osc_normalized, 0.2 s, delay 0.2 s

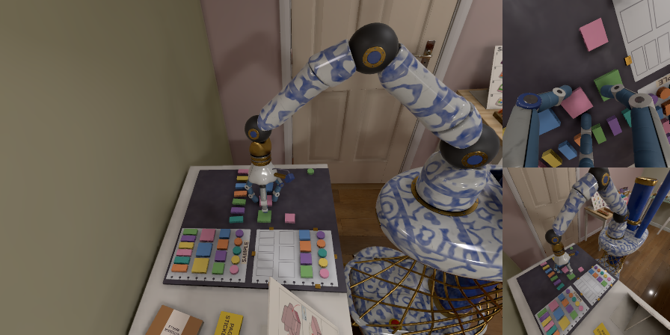R 558 -13 27, -1 19 -98, 83 55 10, 52, tips 0 -33 147, 29 17 147, -30 17 147. Base. Camera 473 565 715, 14 -72 -68, -99 -9 -11

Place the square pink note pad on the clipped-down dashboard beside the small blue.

[0.000, 0.000, 0.000, 0.000, 0.000, 0.000, 0.60, 0.000, 0.007, -0.005, -0.010, -0.004, -0.007, 0.009, -0.006, 0.000, 0.000, 0.000, 0.000]
